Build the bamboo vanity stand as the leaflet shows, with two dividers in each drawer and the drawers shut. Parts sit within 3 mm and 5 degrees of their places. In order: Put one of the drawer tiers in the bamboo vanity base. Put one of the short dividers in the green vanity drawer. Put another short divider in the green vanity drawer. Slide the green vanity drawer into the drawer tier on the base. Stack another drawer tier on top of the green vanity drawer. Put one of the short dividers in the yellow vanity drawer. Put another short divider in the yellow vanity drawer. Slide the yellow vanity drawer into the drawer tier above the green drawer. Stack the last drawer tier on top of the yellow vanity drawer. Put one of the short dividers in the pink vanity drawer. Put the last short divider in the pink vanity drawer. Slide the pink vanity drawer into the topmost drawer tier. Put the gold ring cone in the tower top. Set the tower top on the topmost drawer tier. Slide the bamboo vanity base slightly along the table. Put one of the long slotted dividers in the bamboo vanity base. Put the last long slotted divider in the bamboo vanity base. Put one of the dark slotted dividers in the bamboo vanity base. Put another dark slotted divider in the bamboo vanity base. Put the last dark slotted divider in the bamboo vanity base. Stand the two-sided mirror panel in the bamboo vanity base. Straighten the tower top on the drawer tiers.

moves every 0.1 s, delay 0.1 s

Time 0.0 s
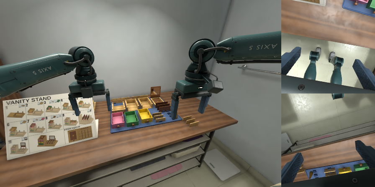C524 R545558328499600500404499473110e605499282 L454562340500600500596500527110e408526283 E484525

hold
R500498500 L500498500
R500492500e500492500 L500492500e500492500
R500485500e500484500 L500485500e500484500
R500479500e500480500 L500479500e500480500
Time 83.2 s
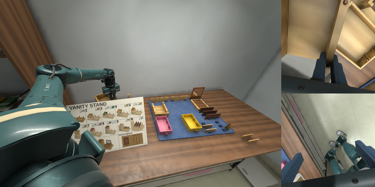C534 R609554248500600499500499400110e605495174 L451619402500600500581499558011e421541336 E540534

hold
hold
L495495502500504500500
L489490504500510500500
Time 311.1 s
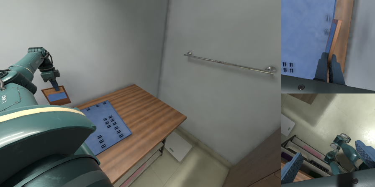C534 R609553248500600499500499400110e602496171 L371586388500600500452500588005e399541317 E540534

B440506505
B445506504
B453506503
B462505503
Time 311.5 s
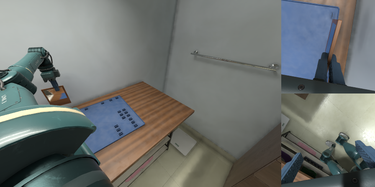C533 R609553248500600500500500400110e603496173 L372586388500600500452500588005e400542319 E540534

B473503502
B486501501
B494501501
B490504501
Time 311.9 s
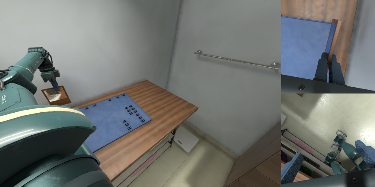C533 R609553248500600500500500400110e605496174 L371586388500600500452500588005e401541320 E540534

B477508502
B464512503
B453515504
B446517505
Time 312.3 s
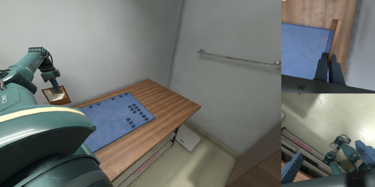C534 R609553248500600499500499400110e605496174 L371586388500600500452500588005e401541320 E540534

B442518505
B442519505
B444518505
B449517504
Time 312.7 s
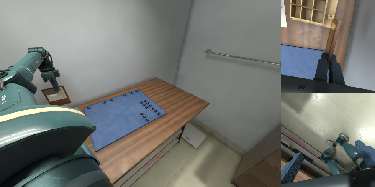C533 R609553248500600499500499400110e602496172 L372586388500600500452500588005e399542318 E540534

B457514504
B466511503
B478507502
B490503501
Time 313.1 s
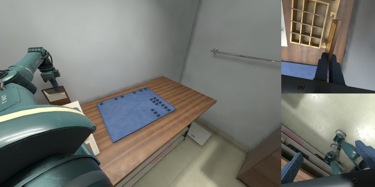C533 R609553248500600500500500400110e605496173 L372587388500600500452500588005e401542320 E540534

hold
hold
hold
hold
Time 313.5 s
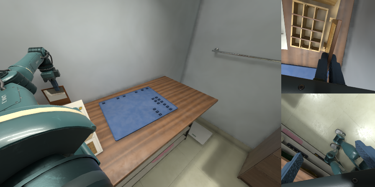C534 R609554248500600499500499400110e605496174 L371586388500600500452500588005e401541320 E540534

hold
hold
L502503500
L503506500
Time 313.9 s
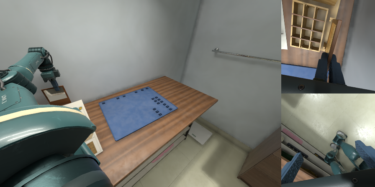C534 R609553248500600499500499400110e605496174 L372587388500600500452500588005e401541320 E540534

L502507500
L500506500
hold
hold
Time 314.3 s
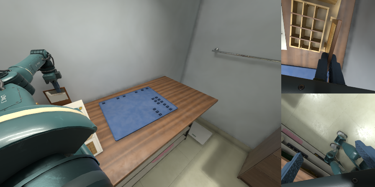C534 R609553248500600499500499400110e605496174 L372590388500600500452500588005e401542319 E540534

hold
L501500500
hold
L500501499
L500502500
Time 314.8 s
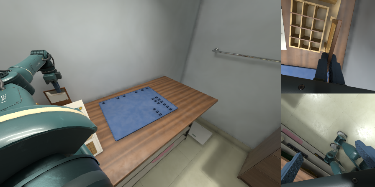C534 R609553248500600499500499400110e605496174 L372590388500600500452500588005e400542319 E540534

L500503500
L500503500
L500503500
L500504500
